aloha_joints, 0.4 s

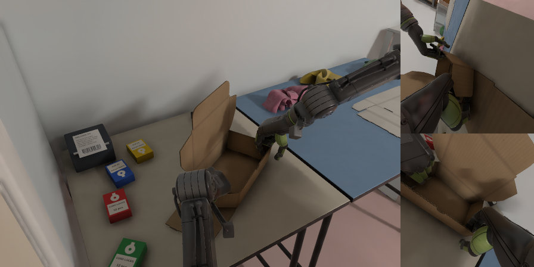R joints 103 21 -117 94 65 -48 63, 544 -26 46, 1 -7 -100, 91 41 -2, 16, tips 15 26 124, 15 70 126, 6 44 75, -10 40 66, -21 39 60. L joints 32 38 -26 101 63 -69 -63, 535 199 1, 49 9 -87, -15 99 3, 0, tips 10 -33 109, 20 -46 105, 6 -46 63, -10 -44 54, -22 -42 50. Torso joints 285. Base. Camera 71 495 616, 69 -42 -59, -54 -84 -3
[0.557, 0.662, -0.455, 1.757, 1.092, -1.200, -1.097, 0.00, 0.010, -0.033, 0.109, 0.020, -0.046, 0.105, 0.006, -0.046, 0.063, -0.010, -0.044, 0.054, -0.022, -0.042, 0.050, 1.795, 0.363, -2.039, 1.649, 1.126, -0.844, 1.104, 0.17, 0.015, 0.026, 0.124, 0.015, 0.070, 0.126, 0.006, 0.044, 0.075, -0.010, 0.040, 0.066, -0.021, 0.039, 0.060, 0.285, 0.000, 0.000, 0.000]

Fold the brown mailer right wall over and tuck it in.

[0.537, 0.655, -0.456, 1.715, 1.118, -1.185, -1.126, 0.00, 0.020, -0.055, 0.094, 0.023, -0.034, 0.096, 0.006, -0.045, 0.063, -0.010, -0.043, 0.055, -0.021, -0.041, 0.051, 1.795, 0.363, -2.045, 1.643, 1.121, -0.857, 1.106, 0.15, 0.015, 0.026, 0.125, 0.014, 0.067, 0.126, 0.007, 0.043, 0.073, -0.010, 0.040, 0.066, -0.021, 0.039, 0.060, 0.285, 0.000, 0.000, 0.000]
